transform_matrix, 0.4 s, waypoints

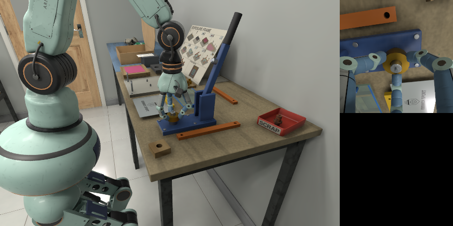R 313 -125 54, -1 1 -100, -78 62 1, 35, tips 0 -26 145, 22 13 146, -22 13 146. Base. Camera 117 -672 374, 28 83 -48, 94 -33 -3
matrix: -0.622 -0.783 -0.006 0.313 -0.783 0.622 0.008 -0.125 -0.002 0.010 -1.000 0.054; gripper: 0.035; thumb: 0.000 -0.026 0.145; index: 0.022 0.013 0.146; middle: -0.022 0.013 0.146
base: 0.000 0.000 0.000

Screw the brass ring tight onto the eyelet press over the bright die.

matrix: -0.659 -0.752 -0.008 0.313 -0.752 0.659 0.008 -0.125 -0.001 0.011 -1.000 0.053; gripper: 0.020; thumb: 0.000 0.002 0.131; index: -0.012 -0.008 0.121; middle: 0.012 -0.007 0.121
